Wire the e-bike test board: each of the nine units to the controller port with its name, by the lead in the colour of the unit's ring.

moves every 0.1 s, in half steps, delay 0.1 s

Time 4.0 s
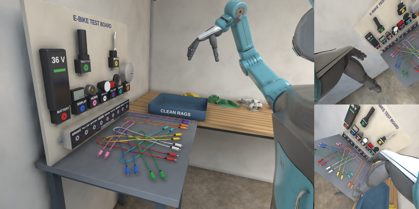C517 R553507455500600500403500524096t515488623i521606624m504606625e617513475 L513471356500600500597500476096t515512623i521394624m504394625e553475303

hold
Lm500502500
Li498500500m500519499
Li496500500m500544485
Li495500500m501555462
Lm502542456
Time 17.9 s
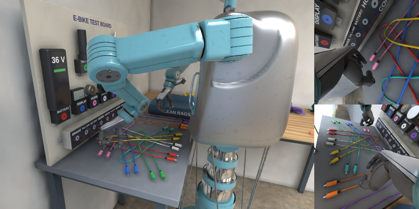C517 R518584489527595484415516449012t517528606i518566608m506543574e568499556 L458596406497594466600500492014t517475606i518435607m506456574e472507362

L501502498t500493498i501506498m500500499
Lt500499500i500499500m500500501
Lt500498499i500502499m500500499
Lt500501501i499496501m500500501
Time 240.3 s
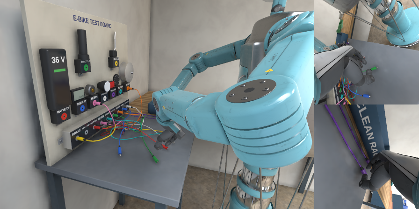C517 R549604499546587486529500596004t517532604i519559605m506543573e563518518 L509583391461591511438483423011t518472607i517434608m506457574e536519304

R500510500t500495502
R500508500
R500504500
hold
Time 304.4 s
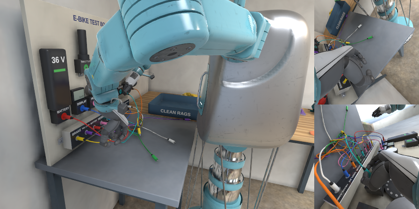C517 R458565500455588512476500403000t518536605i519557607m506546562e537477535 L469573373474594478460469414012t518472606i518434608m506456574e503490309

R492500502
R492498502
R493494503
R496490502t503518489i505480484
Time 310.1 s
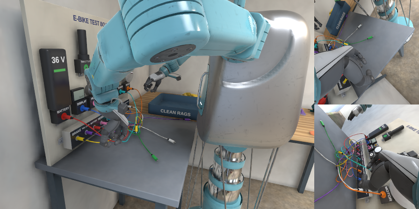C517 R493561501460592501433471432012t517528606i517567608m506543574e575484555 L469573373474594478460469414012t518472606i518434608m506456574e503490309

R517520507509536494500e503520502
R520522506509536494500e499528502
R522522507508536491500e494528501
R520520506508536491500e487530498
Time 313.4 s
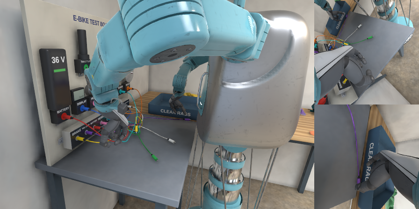C517 R539594507547588506447523582049t515503624i515590625m506543574e558518545 L469573373474594478460469414012t518472606i518434608m506456574e503490309

R503538499
R500528493
R496514488
R495504482
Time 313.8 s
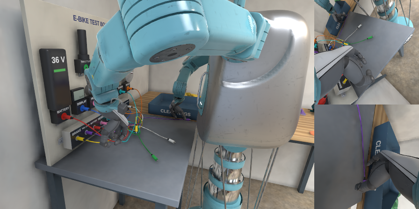C517 R540599506547588506447523582049t515503624i515591625m506543574e557521543 L469573373474594478460469414012t518472606i518434608m506456574e503490309

R495502475
R495502475
R496502473
R497502469i502499501
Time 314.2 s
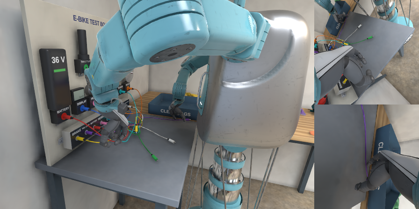C517 R538600501547588507447522582049t515503624i514591625m506543574e553524540 L469573373474594478460469414012t518472606i518434608m506456574e503490309

R497500462e474512478
R498502457e465506474
R496502456e458502469
R499502456e456498468
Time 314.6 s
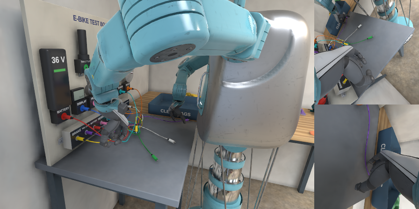C517 R538599493546588507447522582050t515503624i514592625m506543574e546526534 L469573373474594478460469414012t518472606i518434608m506456574e503490309

R500502457e458496466
R503502456i502497500e459496465
R503502456e461496464
R505502457i502497500e470502465
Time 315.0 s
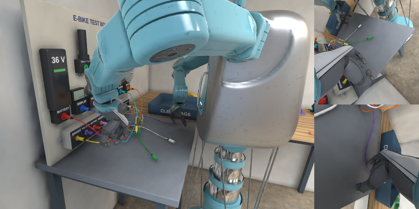C517 R538599484546588507447522582049t515503624i515591625m506543574e537525526 L469573373474594478460469414012t518472606i518434608m506456574e503490309

R504500462e473498469
R503488478e475484480
R500472493t500501499i500497496e481474497
R500458500t500505494i499492487e482464505
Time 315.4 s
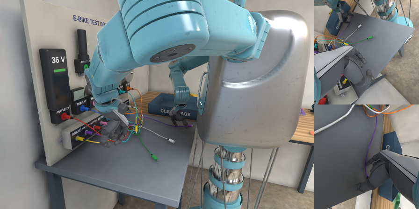C517 R538598478547588507447522582048t515503624i516589625m506543574e532523522 L469573373474594478460469414012t518472606i518434608m506456574e503490309

R500452500t501511486i500490483e479454503
R500458500t500511484i500491487e477450499
R500468500t501510488i501491494e479456495
R500482500t501511494i501490498e486474495
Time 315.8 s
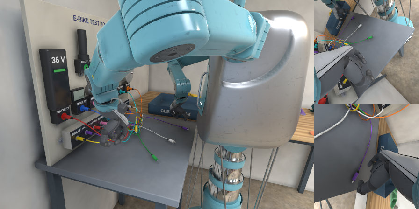C517 R538589478546588506447522582030t516515610i516576608m506543574e528513521 L469573373474594478460469414012t518472606i518434608m506456574e503490309

Rt501510498i501495500
Rt501509499i501495500
Rt499498499i500498499
R500500500t500504498i502490496m500500498
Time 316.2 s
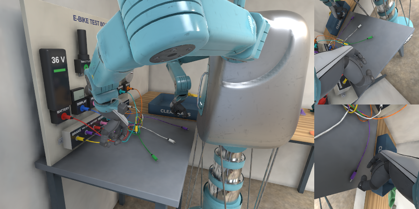C517 R538587478547588506447523582015t517526606i517568608m506543574e527512521 L469573373474594478460469414012t518472606i518434608m506456574e503490309

Rt500498500i500498500m500501500
Rt501502501m500500501
R500500500500502500500t500500501i499500501m500500501 L500502500
R496496502503514499500t500500501i500501501 L500514500
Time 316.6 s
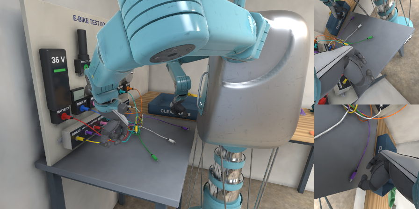C517 R538587478547588506447523582013t517526606i518565607m506544574e527512521 L469573373474594478460469414012t518472606i518434608m506456574e503490309

R491492506506526499500t500501500e496488499 L500528500
R490490508507534497500e491476496 L498540499
R493492507509536497500e494484498 L496546499
R496494507508538496500e502498501 L497542501
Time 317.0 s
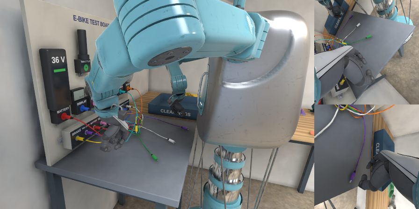C517 R537585479548587500464519591012t517527607i518565608m506543574e526509521 L469579372475594478460469414012t518472606i518434608m506456574e501492311

R497498505508538496500e499494502 L500534500
R497500505508536496500e494486498 L500520500
R499502504507536493500
R502504504507536493500
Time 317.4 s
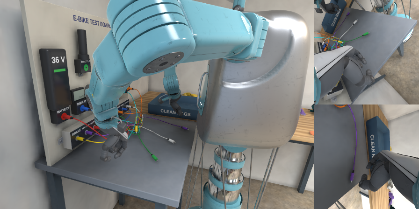C517 R536585480551586491495514599012t517528606i518565608m506543574e526508521 L468585372474594478460469414012t518472606i518434608m506456574e499494312

R505506503506536495500
R506510502504536493500
R506514502504536493500
R509516501506536492500
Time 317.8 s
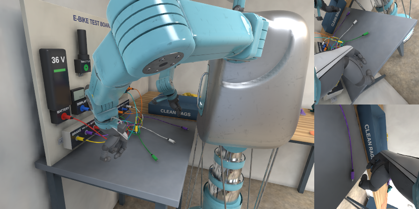C517 R537587480551584480522510597012t517528606i518565608m506543574e528511524 L468585373474594478460469414012t518472606i518434608m506456574e499494312

R512516501506536492500e512512511
R514520500503538492500e515512513
R517524500503538492500e519514515
R520526499501536491500e504498508 Le502506497
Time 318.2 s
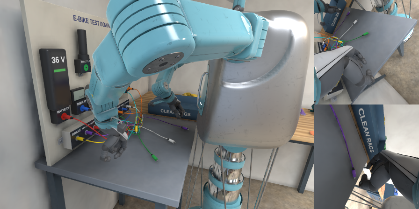C517 R540591479550582470545505589012t517528606i518565608m506543574e531514526 L468585373474594478460469414012t518472606i518434608m506456574e499494313

R520528499501534491500e489478498
R516526498502532494500e488474497
R513522499502526494500e494486498
R510514500501516496500e498496499
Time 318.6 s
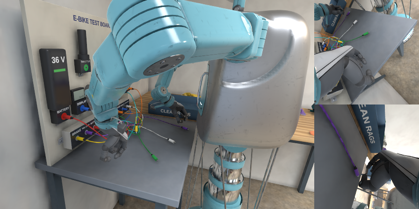C517 R543596479545579459566501575012t517527606i518565608m506543574e530511526 L468585372474594478460469414012t518472606i518434608m506456574e500495312

hold
hold
hold
R502520501500502500500
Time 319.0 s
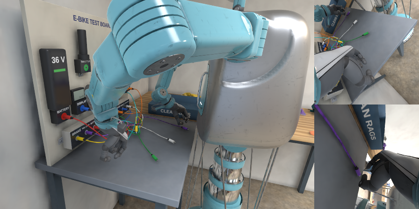C517 R544597478544579457569500572012t517528606i518565608m506543574e530510526 L468585373474594478460469414012t518472606i518434608m506456574e499494312

R504540501
R503542499
R500532500
R500518500
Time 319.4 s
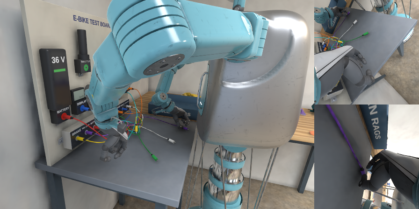C517 R545604479544579457570500572012t517527606i518565608m506543574e530516523 L468585373474594478460469414012t518472606i518434608m506456574e499494312

hold
Rt501503500i500498500
Rt500505500i500496500
Rt501505500
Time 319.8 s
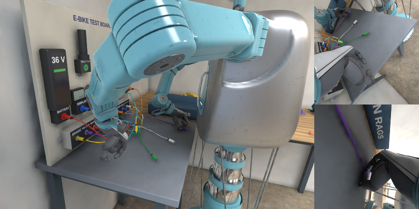C517 R545605479544579457570500572011t517529606i518565607m506543574e530516523 L468585373474594478460469414012t518472606i518434608m506456574e499494312

Ri501496500
Ri501496501
Ri501496501
Rt500502501i500496501
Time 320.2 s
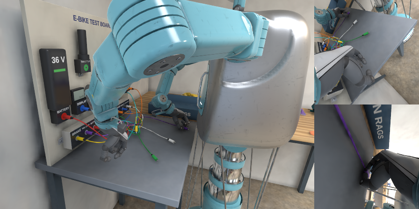C517 R545605479544579457570500572005t517533606i518562607m506543574e530516523 L468585373474594478460469414012t518472606i518434608m506456574e499494312

Rt500503500i500495500
Rt500503500
Rt501499500i500499500
Rt502507496i502492496m500500499
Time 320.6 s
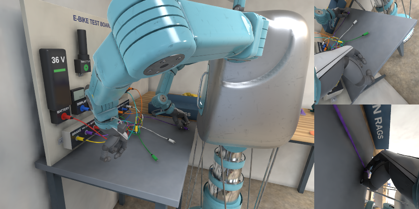C517 R545605479544579457570500572002t517534606i518559608m506543574e530516523 L468585373474594478460469414012t518472606i518434608m506456574e499494312

Rt502516490i503484490m500500497
R498502499t503522486i504479486
R498496499i504479486m500500497
R496486499t503522486i504478485m500500497
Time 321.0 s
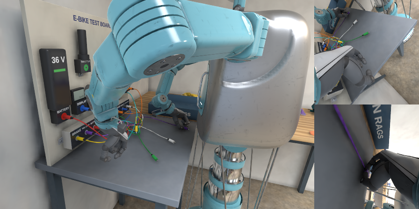C517 R545605479544579457570500572001t518535606i519559607m507543571e530516523 L468585373474594478460469414012t518472606i518434608m506456574e499494312

R493472500500492500500t503521487i504479486m500500497
R486462500500482500500t502517489i503483489m500500497
R477454499500472500500t502514492i503486492m500500497
R472450498500464500500t501510494i502490494m500500497
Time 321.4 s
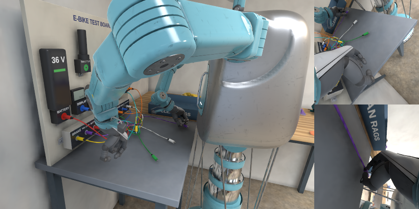C517 R543599479547579461563500577001t518535607i519558608m507544568e527511522 L468585373474594478460469414012t518472606i518434608m506456574e499494312

R472452498500460500500m500500497
R471456500500460500500m500500497e470464465
R470462499500462500500
R470466499500462500500
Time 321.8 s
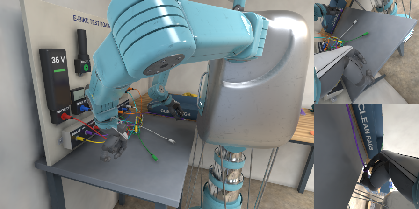C517 R537589479556579476539500592001t518535607i519558608m507544564e521503515 L468585373474594478460469414012t518472606i518434608m506456574e499494312

R470472499500460500500m500502499
R470476499500460500500
R470478499500462500500
R471480500500462500500
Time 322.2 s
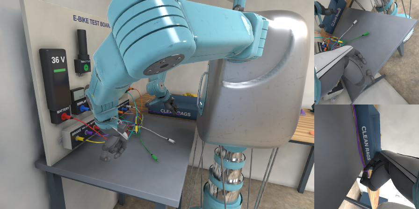C517 R531583479561579493511500599002t518535607i519558608m507545563e518499509 L468585373474594478460469414012t518472606i518434608m506456574e499494312

R471482500500462500500
R472484498500462500500
R470486499500460500500
R470488499499460502500
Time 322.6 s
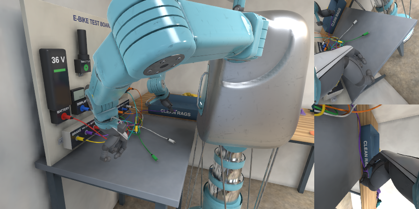C517 R524579480560579510482500598002t518535607i519558608m507545563e515495503 L468585373474594478460469414012t518472606i518434608m506456574e499494312

R470488499501462503500e492476476
R471488500502462501500e492476476
R471488500500462500500e495478479
R471488497500460500500
